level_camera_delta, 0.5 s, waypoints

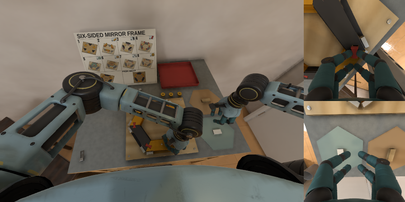R 310 508 228, 0 100 0, -9 0 100, 16, tips 19 -16 131, 19 16 131, -19 16 131, -19 -16 131. L 86 537 111, -11 99 -7, 58 1 -81, 8, tips 19 12 131, 19 -12 131, -19 -9 131, -19 6 131. Base. Head -5 58. Camera 587, 0 85 53, 100 0 0

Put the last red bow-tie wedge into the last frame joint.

R500500500500500500499t500500499i500500500m500500500r500500500 L500501500500500500516t500507500i500491499m500493500r500510500 B500501499
